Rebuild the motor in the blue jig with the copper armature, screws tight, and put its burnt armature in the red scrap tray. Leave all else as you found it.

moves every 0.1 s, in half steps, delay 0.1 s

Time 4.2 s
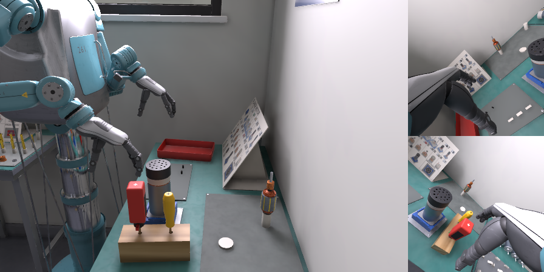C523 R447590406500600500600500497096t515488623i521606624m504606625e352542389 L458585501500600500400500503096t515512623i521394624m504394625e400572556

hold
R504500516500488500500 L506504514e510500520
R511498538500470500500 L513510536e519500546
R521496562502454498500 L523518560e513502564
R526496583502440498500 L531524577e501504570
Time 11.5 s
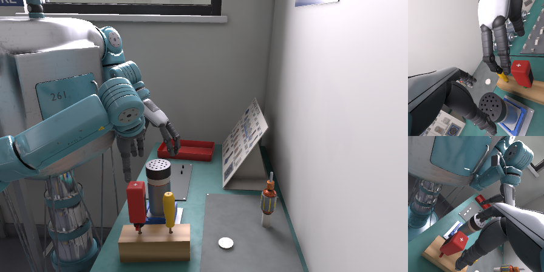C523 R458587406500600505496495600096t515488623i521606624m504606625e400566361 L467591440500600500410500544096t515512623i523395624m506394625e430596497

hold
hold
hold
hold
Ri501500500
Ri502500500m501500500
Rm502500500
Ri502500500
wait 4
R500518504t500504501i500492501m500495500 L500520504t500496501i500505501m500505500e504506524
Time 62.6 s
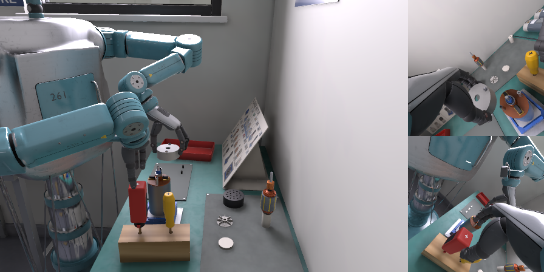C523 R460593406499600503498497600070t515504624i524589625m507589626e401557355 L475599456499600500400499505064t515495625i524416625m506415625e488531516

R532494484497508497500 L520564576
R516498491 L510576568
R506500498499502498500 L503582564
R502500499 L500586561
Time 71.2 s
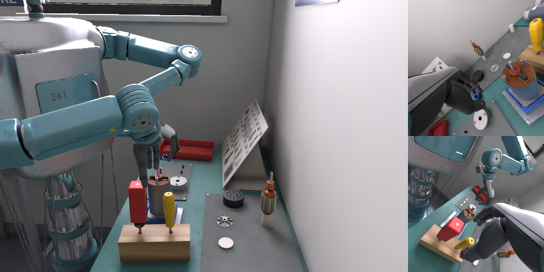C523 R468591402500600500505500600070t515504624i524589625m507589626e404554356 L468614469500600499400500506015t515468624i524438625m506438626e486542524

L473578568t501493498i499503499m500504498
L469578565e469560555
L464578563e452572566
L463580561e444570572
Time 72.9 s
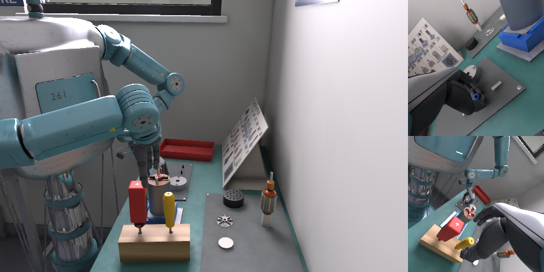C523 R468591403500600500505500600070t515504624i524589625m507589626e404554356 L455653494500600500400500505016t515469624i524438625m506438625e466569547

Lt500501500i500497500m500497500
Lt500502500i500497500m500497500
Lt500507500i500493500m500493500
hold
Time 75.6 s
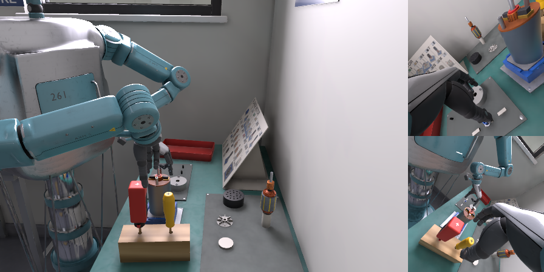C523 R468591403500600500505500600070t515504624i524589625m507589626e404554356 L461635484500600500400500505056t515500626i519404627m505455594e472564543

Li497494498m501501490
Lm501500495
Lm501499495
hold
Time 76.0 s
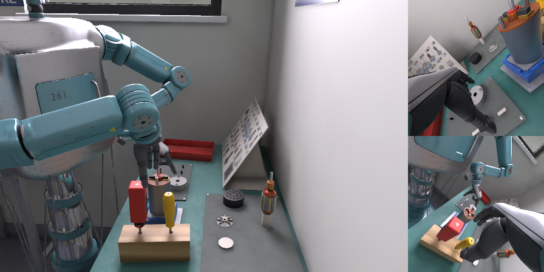C523 R468591403500600500505500600070t515504624i524589625m507589626e404554356 L461635484500600500400500505071t515512623i515394624m506457577e472564543

L502498499500502500500t500492502i500502501
L510482487500506500500t500487502i500507502
L519464472500512500500t501485500i500511502
L531442456500520500500t500488495i500512501
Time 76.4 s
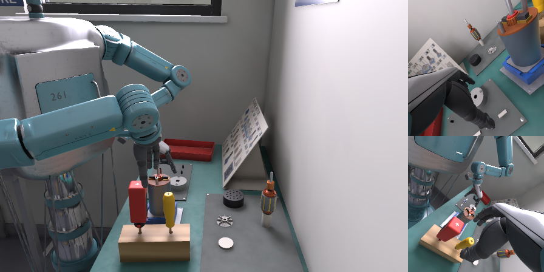C523 R468591403500600500505500600070t515504624i524589625m507589626e404554356 L462632482500600500400500508060t515503625i515399625m506456574e473563543

L539424444500526500500t500490490i500512496e532448484
L541416439500528500500t501488484i500510491e535440481
L540418435500530500500t501490486i500511484e531440480
L530430433500532500500t501488491i501510486e525448476
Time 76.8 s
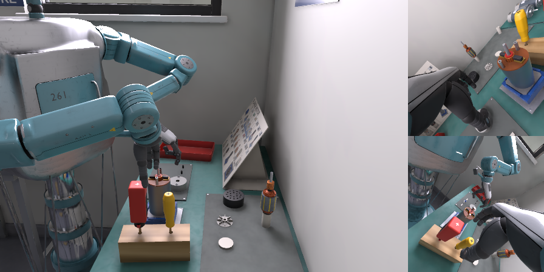C523 R468591403500600500505500600070t515504624i524589625m507589626e404554356 L470616470500600500404500527036t516487612i515416620m506456574e479553540

L516444432500536500500t501489497i501510491e520458470
L501464432500538500500t500494499i501510497e516474467
L490478432498538501500i501506499e512484462
L480488434498538501500t500501500i501506500e510488458
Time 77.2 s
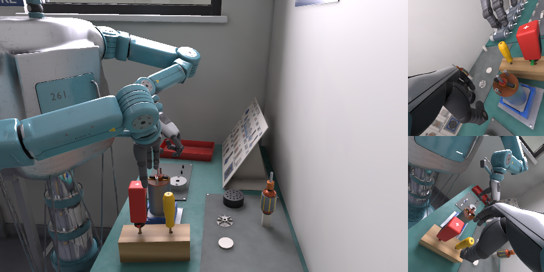C523 R468591403500600500505500600070t515504624i524589625m507589626e404554356 L473606456500600500414500552019t517476607i517429608m506456574e484544534

L475496437500538500500e509494459
L477500447500532500500t501500500i500502500e506496463
L483500460498524501500t500500499i500501499e503494472
L491500478498514501500t500497499i500503499m500500499
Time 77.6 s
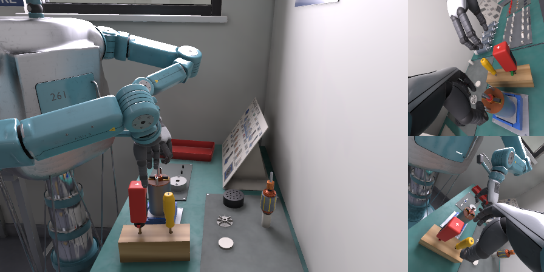C523 R468591402500600500505500600070t515504624i524589625m507589626e404554356 L468605443500600500430500572018t517477607i517432608m506456574e486542525

Lt500497500i500500499m500501500
Lt500498500i500501500
Lt500499500i500498500m500500501
hold
hold
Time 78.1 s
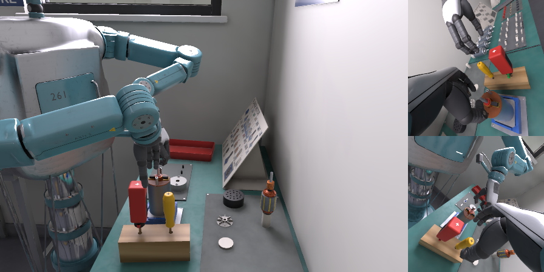C523 R468591403500600500505500600070t515504624i524589625m507589626e404554356 L467605441500600500433500574014t517474606i517433607m506457574e486541523

L504518500
L507534501
L505540502
L503540501
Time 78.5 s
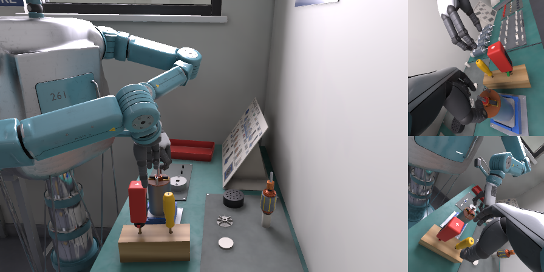C523 R468591403500600500505500600070t515504624i524589625m507589626e404554356 L468609441500600500433500574015t517474606i517432607m506456575e485543523

L501536502
L500528500
L500516500
L500506500
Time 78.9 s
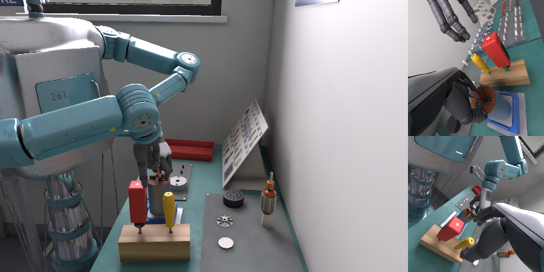C523 R468591403500600500505500600070t515504624i524589625m507589626e404554356 L468616442500600500433500574015t517474606i517432607m506456575e484548524

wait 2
Rt500498500i500502500m500502499 Lt500498500i500502500
Rt500495500i500505500m500505499 Lt500495500i500504500
Rm500505500
Li500504500
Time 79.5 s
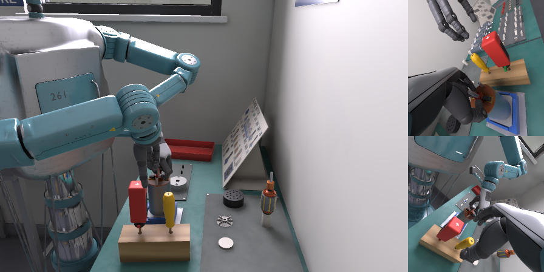C523 R468591403500600500505500600074t515502624i524591625m507591625e404554356 L468617442500600500433500574012t517472606i517434607m506456575e484549524

Li500504500
Lt500499500i500504500
Lt501498500i501504500
Lt501497500i501505500
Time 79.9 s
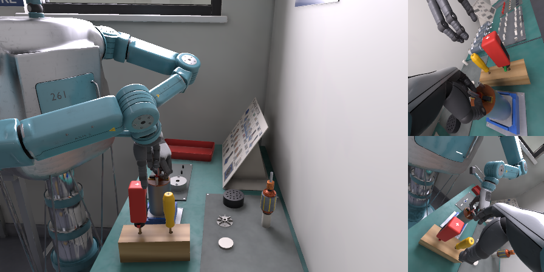C523 R468591403500600500505500600080t515499624i524594625m507595625e404554356 L468617442500600500433500574006t517469606i518438607m507456575e484549524

Lt500497500
Lt500500499i500501499m500500499
Lt500497498i500503498m500500497
Lt501495497i501504497
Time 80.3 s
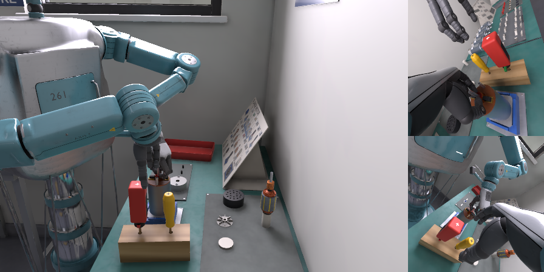C523 R468591403500600500505500600080t515499624i524594625m507595625e404554356 L468616442500600500433500574005t518468607i518440608m507456574e484548524

L500500500m500500497
L500492500t501494498i501506498m500500497
L500482500m500500497
L500468500m500500497e506478499
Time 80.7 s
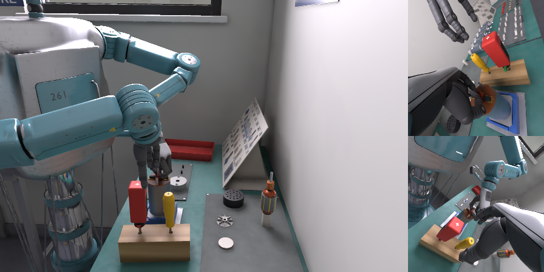C523 R468591403500600500505500600080t515499624i524594625m507595625e404554356 L468616442500600500433500574004t518468606i519440608m507456571e484548524

L502456499e508470499
L519454498500496500500t500494497i501506497m500500497e508466503
L540460498500494500500
L570478496500492500500m500500497
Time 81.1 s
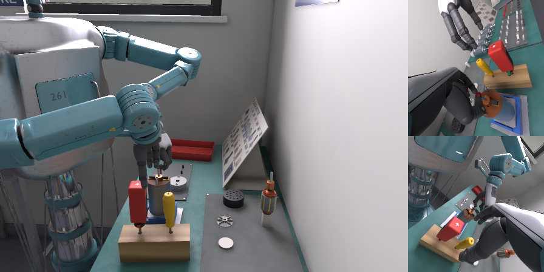C523 R468591403500600500505500600080t515499624i524594625m507595625e404554356 L470608442500600500432500574004t518468607i518440608m507456567e486543524

L592494495500490500500
L602502495500488500500m500499497
L605502496500488500500e502484506
L602502495499488498500e504484494
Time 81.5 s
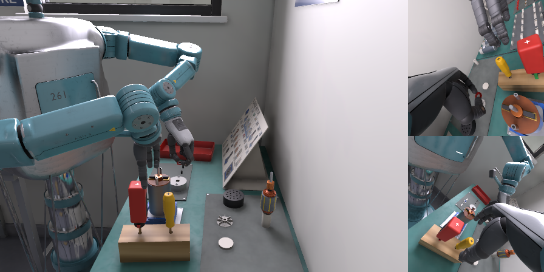C523 R468591403500600500505500600080t515499624i524594625m507595625e404554356 L488605441500600500427500569004t518468607i518440608m507456564e486539527

L602502495499488498500
L602502495500488500500
R499500503 L604500494500486500500
R498504520 L602502495499486498500
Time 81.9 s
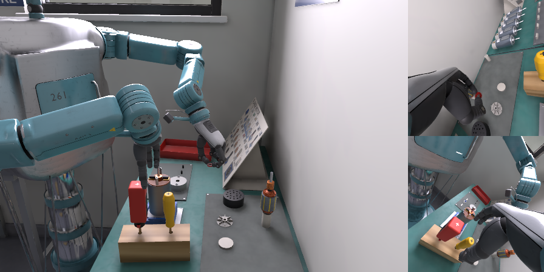C523 R468591403500600500505500600080t515499624i524594625m507595625e404554356 L510606440500600500421500562005t518468607i518440608m507455563e487537525

R497510545 L602502495499488498500e502498464
R498516571 L602502495499488498500e501500456
R497520590 L602502495499488498500e499506446
R497522599 L593504495499488498500
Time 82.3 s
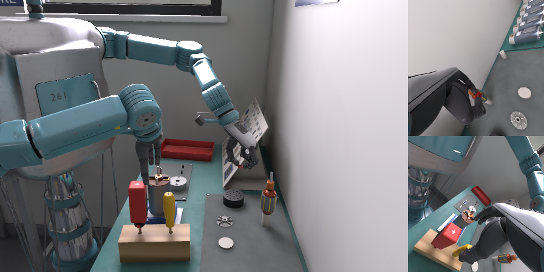C523 R468593411500600500505500600080t515499624i524594625m507595625e406556359 L533606439500600500416500554005t518468607i518440608m507455563e487537517

R497524599500500500500 L585502494499490498500
R499526590 L564502497501492497500
R502526580 L540502498
R501522558 L519504498
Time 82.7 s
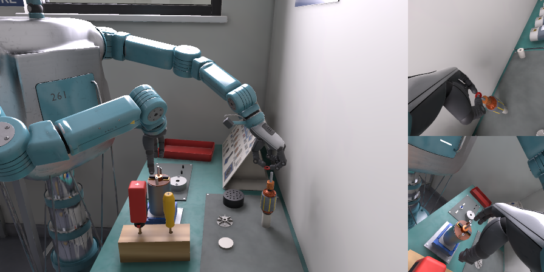C523 R467598432500600499505501600080t515499624i524594625m507595625e412560368 L550606438500600500412500547005t518468607i518440608m507455563e485539505

R501514539
R501508517 L500500500
hold
R500500500
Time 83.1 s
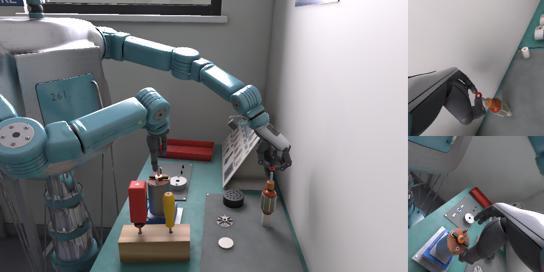C523 R468602441500600500505500600080t515499624i524594625m507595625e415562374 L553606438500600500412500547005t518468607i518440608m507455563e485540502

hold
hold
R500518500 L501508502
R497536499503500501500 L502516504
R497546499e490516502 L501518502
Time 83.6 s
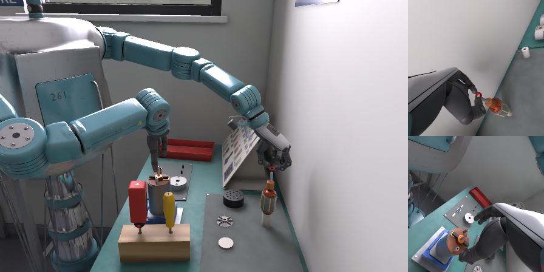C523 R468603441500600500505500600080t515499624i524594625m507595625e414563374 L553607438501600500412501547005t518468607i518440608m507455563e484540502

R499548498e491514504 L500516500
R500546500e492516506 L500518500
R498540501e492516508 L500520500
R500530500e494512507 L500522500
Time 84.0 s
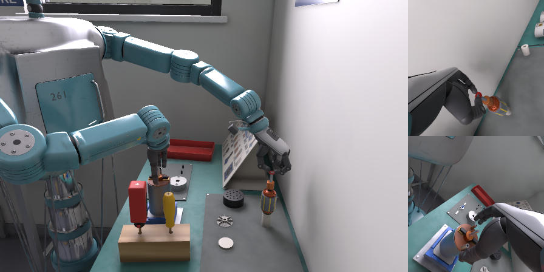C523 R467613441500600501505499600080t515499624i524594625m507595625e412567375 L553611438501600500412500547005t518468607i518440608m507455563e484543501

R500520500e497506503 L500524500
R500510500 L498524501
L500520500
L500514500
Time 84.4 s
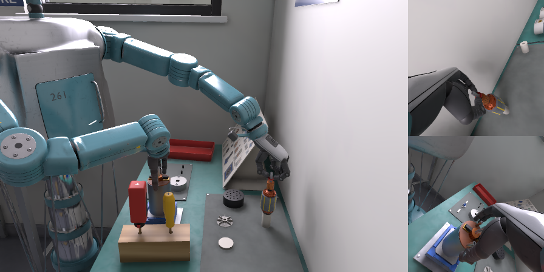C523 R467618441500600501505499600080t515499624i524594625m507595625e412568376 L553616438501600500412500547005t518468607i518440608m507455563e482546499

hold
hold
hold
Rt500507500i500495500m500495500 Lt500497499i501503498
Lt501500500i500501500
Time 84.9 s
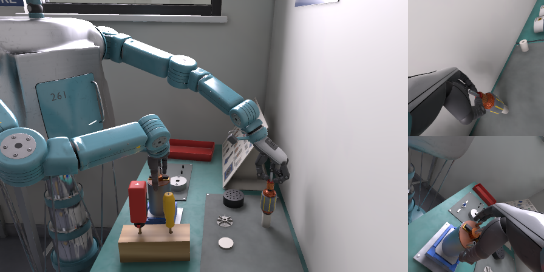C523 R467618441500600501505499600080t515499624i524594625m507595625e411568376 L553617438501600500412500547005t518468607i518440608m507455563e482547498

Ri500495500m500495500 Lt500501500i500499500
Rt500504500i500495500m500495500 Lt500502500i500498500
Rt500504501i500499500m500499500 Lt500503500i500497500
Rt501508500i500498500m500498499 Lt499506500i499493500m500501504
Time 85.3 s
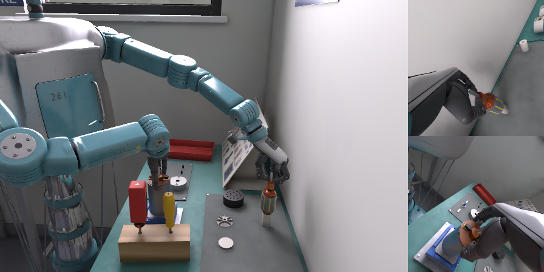C523 R467618441500600501505499600069t515505624i524588625m507589625e411568376 L553617438501600500412500547006t518468607i518440608m507455563e482547498

Rt501512500i500497500m500497499 Lm500501506
Lt499503500m500500506
Rt500512500i500494500m500495500 Lm500500506
Lm500500506
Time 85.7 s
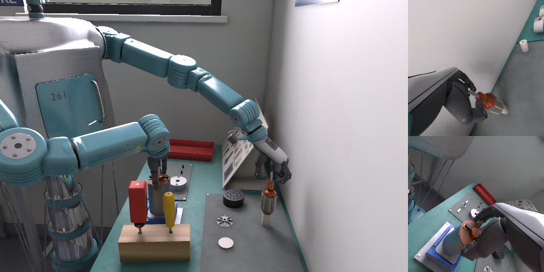C523 R467618441500600501505499600065t515508624i524587625m507588625e411568376 L553617438501600500412500547014t517474607i517433608m507456568e482547498

R501498502t500511500 L500490500
R501492502t500510500i499495500 L500472500i500500499
R501490502 L501454502
Ri499496500 L501446502
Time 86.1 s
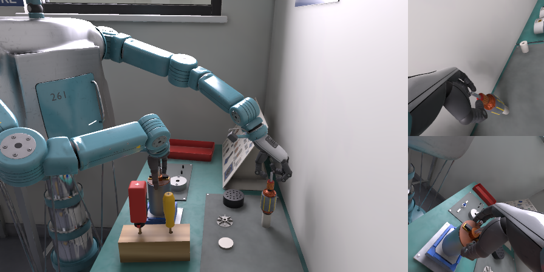C523 R467617441500600501505499600065t515507625i524587625m507587625e412568376 L553615438501600500412501547015t517474607i517433608m507456574e483545499

L490444502499496503500e514460529
L467450505499490503500
Rt500512499i499495500 L440462513500484500500
L418476516500478500500
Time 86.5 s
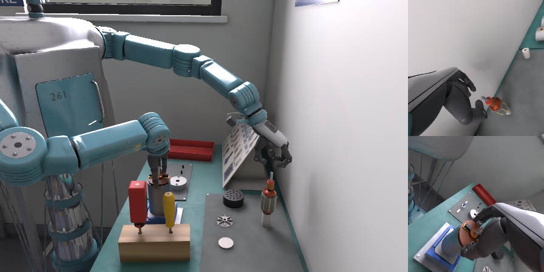C523 R467616441500600501505499600065t515507625i524587625m507587625e412568376 L550603438500600500410500544015t517474607i517433607m507456574e486537506

L411486516501476502500
L416490517501476502500
Rt500509500i500497500m500497500 L431492512501480502500e501488522
Rt499507500m500498500 L451494508501486502500e500488511
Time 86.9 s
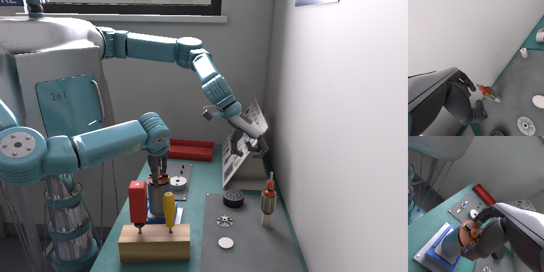C523 R467616441500600501505499600065t515507624i524587625m507587625e412568376 L532599442501600500404501528015t517474607i517433607m507456574e487533518

Rt499506500i500498500m500499500 L472498506
L488502503501498502500
Rm500498500
Rt500508500i499497500m500497500
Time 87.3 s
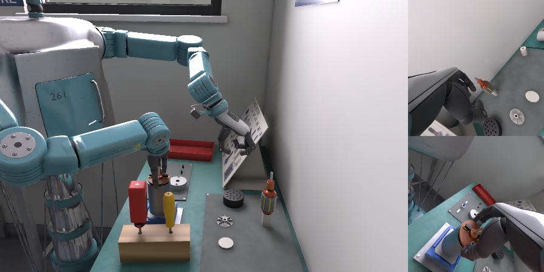C523 R467616441500600501505499600066t515507624i524587625m507588625e412568376 L525598443500600500402501522015t517474607i517433607m507456574e487531519

Rt500509500 L500500500
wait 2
Lt500500501i500499503m500500501
Lt501506508i500491511m499499512
Lt502519516i500477517m498486535
Lt501529516i504468513m499463547
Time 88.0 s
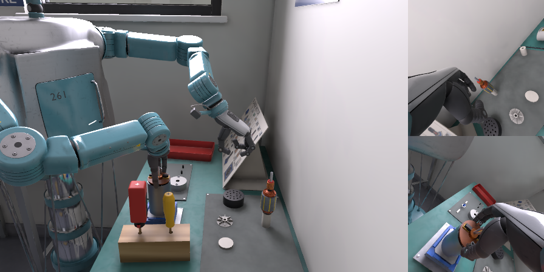C523 R467616441500600501505499600066t515507624i524587625m507587625e412568376 L525598443500600500402500522017t517475609i517430612m506457577e487531519

Lt499531509i505475506m501443538
Li506487500m502450517
Lt497510498i504494499
Lm500488499
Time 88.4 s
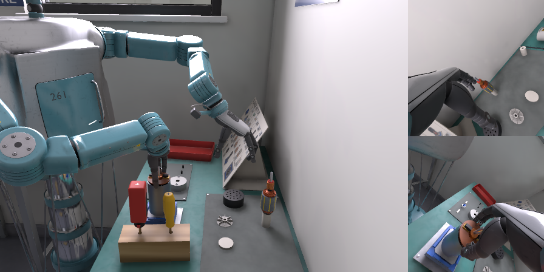C523 R467616441500600501505499600066t515507624i524587625m507587625e412568376 L525598443500600500402500522092t517509624i522397625m506405626e487532519

hold
hold
R500490500 Lt500496501i500503501m500501500
R500482500 Lt500489501i500510501m500507500
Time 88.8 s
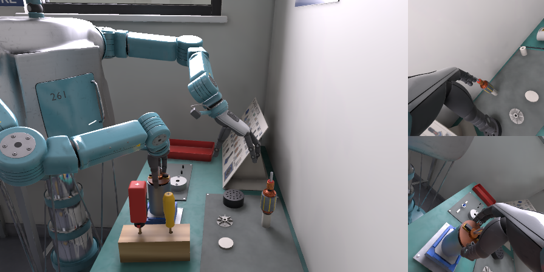C523 R467616441500600501505499600066t515507624i524587625m507587625e412568376 L525598443500600500402500522096t515512623i524394624m506394625e487532519

R500478500t499508500 Lt500484501i500515501m500512500
R501476502 Lt500486500i500513500m500512500
R501470502 Lt500488500i500511500m500512500
R500464500 Lt500487500i500512500m500512500
